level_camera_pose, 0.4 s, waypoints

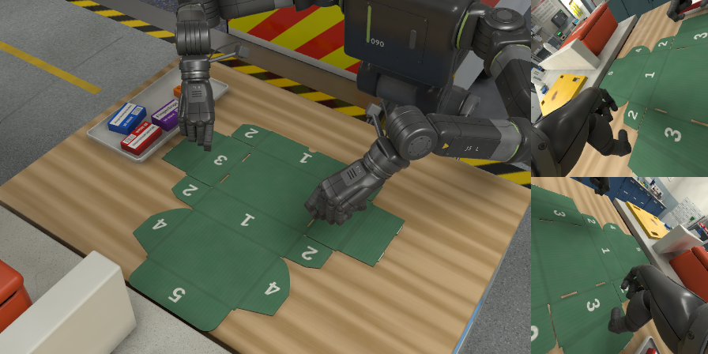R -128 883 993, 2 100 -4, 7 -4 -100, 24, tips 16 18 108, 17 71 107, 6 43 74, -10 40 65, -21 39 59. L 127 857 755, -4 100 0, 96 4 29, 25, tips 16 -19 107, 17 -74 108, 6 -44 75, -10 -40 66, -22 -39 59. Base. Camera 953, 0 71 71, 100 0 0
R468721498502600496507496400024t500500500i500500500m500500500r500500500l500500500 L532714439496600500596504529025t500500500i500500500m500500500r500500500l500500500 B500500500

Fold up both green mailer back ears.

R455728483502600494536494407014t501510496i501492497m500500498r500500498l501500499 L527727430494600500600506500012t500495499i501508498m500500498r500500498l501499499
